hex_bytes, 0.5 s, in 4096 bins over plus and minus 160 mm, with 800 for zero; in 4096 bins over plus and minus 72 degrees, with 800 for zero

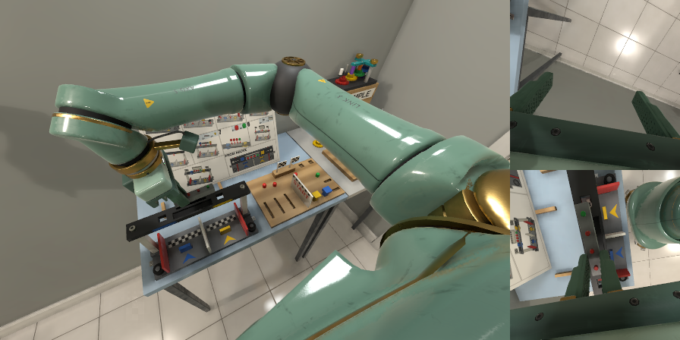R -158 337 225, 19 98 10, 47 0 -88, 15. L -498 282 36, 0 100 0, -81 0 -58, 110. Base. Camera 531, 0 74 67, 100 0 0

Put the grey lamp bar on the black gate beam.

7428348CE7F07FB824FFF800800800800800800000800800800
